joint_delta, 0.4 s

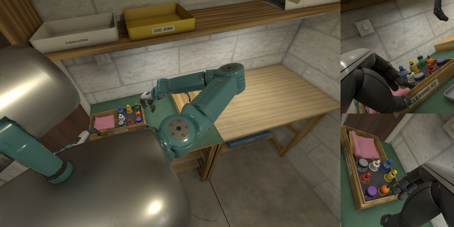R joints 108 76 -123 122 55 -35 41, 451 -295 988, 6 3 -100, 92 39 7, 40, tips 15 20 125, 21 74 125, 4 75 125. L joints 42 37 -72 95 13 -5 54, 481 12 899, 21 -61 -77, -68 47 -56, 20, tips 15 -30 124, 21 -64 125, 4 -65 125. Torso joints 364. Base. Camera -146 -129 1609, 60 -30 -75, -50 -86 -6

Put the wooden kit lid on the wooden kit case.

R500499500500499500502499t500500500m500500500 L500500500499500501500501t500500500i500500500m500500500 B483394617
